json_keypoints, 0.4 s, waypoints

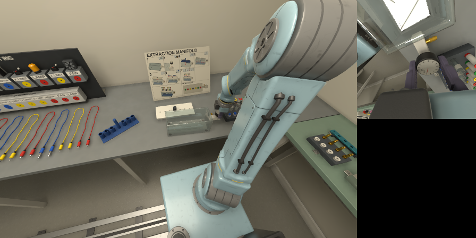R 359 -152 106, 0 0 -100, 94 -34 0, 41. Base. Head -15 52. Camera 13 165 608, 60 -16 -79, -26 -97 0
{"arm": {"points": [359.3, -152.2, 225.5, 330.6, -141.5, 105.6, 387.5, -162.3, 105.5]}, "base": [0.0, 0.0, 0.000], "head": [-0.262, 0.906]}

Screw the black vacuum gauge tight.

{"arm": {"points": [369.5, -141.1, 226.5, 357.8, -115.4, 106.5, 381.2, -166.1, 106.4]}, "base": [0.0, 0.1, 0.000]}
